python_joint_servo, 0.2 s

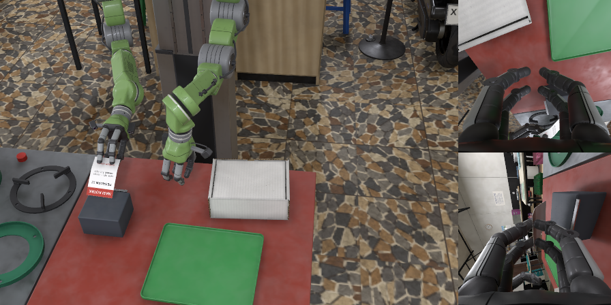R joints -27 -29 27 92 -49 -30 -113, 549 -63 167, 97 8 -24, -24 -1 -97, 0, tips 18 -7 148, 18 6 146, -18 6 146, -18 -7 147. L joints -2 5 48 56 135 139 -59, 553 149 155, 0 -14 -99, 98 -17 3, 13, tips 18 14 147, 18 -14 146, -18 -14 147, -18 14 146. Torso joints 845. Base. Camera 1512 566 1179, -71 -20 -68, -23 97 -4
right.servo_j([-0.468, -0.512, 0.469, 1.614, -0.857, -0.521, -1.967])
right.gripper.move(0.000)
right.move_thumb(0.018, -0.007, 0.148)
right.move_index(0.018, 0.006, 0.146)
right.move_middle(-0.018, 0.006, 0.146)
right.move_ring(-0.018, -0.007, 0.147)
left.servo_j([-0.029, 0.088, 0.833, 0.978, 2.365, 2.420, -1.022])
left.gripper.move(0.013)
left.move_thumb(0.018, 0.014, 0.147)
left.move_index(0.018, -0.014, 0.146)
left.move_middle(-0.018, -0.014, 0.147)
left.move_ring(-0.018, 0.014, 0.146)
torso.move(0.845)
base.move(0.000, 0.000, 0.000)

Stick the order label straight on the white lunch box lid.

right.servo_j([-0.468, -0.510, 0.466, 1.615, -0.862, -0.520, -1.962])
right.move_thumb(0.019, -0.005, 0.147)
right.move_index(0.018, 0.003, 0.145)
right.move_middle(-0.018, 0.002, 0.144)
right.move_ring(-0.018, -0.002, 0.145)
left.servo_j([-0.029, 0.087, 0.834, 0.979, 2.365, 2.421, -1.021])
left.move_thumb(0.018, 0.015, 0.147)
left.move_index(0.018, -0.015, 0.146)
